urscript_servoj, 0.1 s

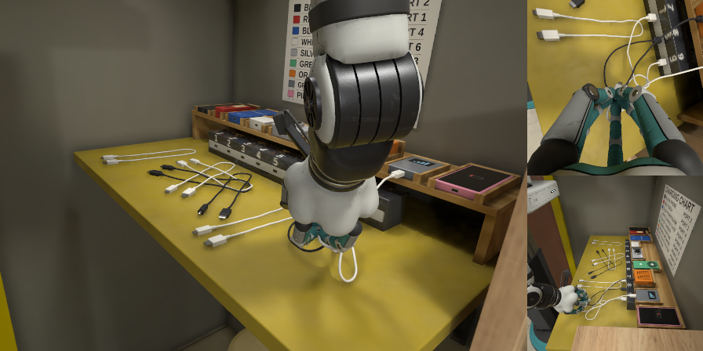R joints 64 70 99 59 45 -57, 377 -299 74, 45 46 -77, 52 -83 -20, 7, tips 0 -11 146, 9 -3 145, 6 9 146, -6 11 146, -10 -5 146. Torso joints 964. Base. Camera 28 -582 300, 62 71 -34, 77 -64 5
servoj([1.1129, 1.2178, 1.7267, 1.0309, 0.7831, -0.9899])
rq_move(244)
set_thumb([0.000, -0.011, 0.146])
set_index([0.009, -0.003, 0.145])
set_middle([0.006, 0.009, 0.146])
set_ring([-0.006, 0.011, 0.146])
set_little([-0.010, -0.005, 0.146])
set_torso([0.964])
set_base([0.000, 0.000, 0.0000])

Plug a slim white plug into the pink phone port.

servoj([1.1290, 1.1929, 1.7608, 1.1694, 0.7558, -0.9895])
rq_move(255)
set_thumb([0.000, -0.007, 0.144])
set_index([0.002, -0.001, 0.141])
set_middle([0.002, 0.003, 0.142])
set_ring([-0.002, 0.003, 0.141])
set_little([-0.003, -0.001, 0.142])
set_base([0.000, 0.000, 0.0002])
